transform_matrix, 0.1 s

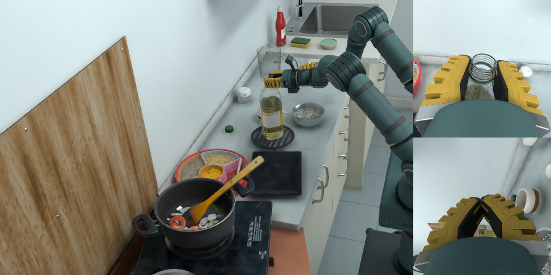R 588 -439 187, 97 26 0, 7 -25 -97, 0. L 647 -190 277, 98 -9 -19, -9 -100 0, 29. Camera 85 1519 1212, 38 -75 -55, -92 -38 -12
right matrix: 0.248 0.065 0.967 0.588 -0.935 -0.247 0.256 -0.439 0.256 -0.967 0.000 0.187; gripper: 0.000
left matrix: 0.184 -0.093 0.978 0.647 -0.019 -0.996 -0.091 -0.190 0.983 -0.002 -0.185 0.277; gripper: 0.029

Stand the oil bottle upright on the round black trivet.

right matrix: 0.247 0.066 0.967 0.587 -0.934 -0.247 0.256 -0.439 0.256 -0.967 0.000 0.187; gripper: 0.001
left matrix: 0.184 -0.093 0.978 0.647 -0.019 -0.996 -0.091 -0.189 0.983 -0.002 -0.185 0.274; gripper: 0.020
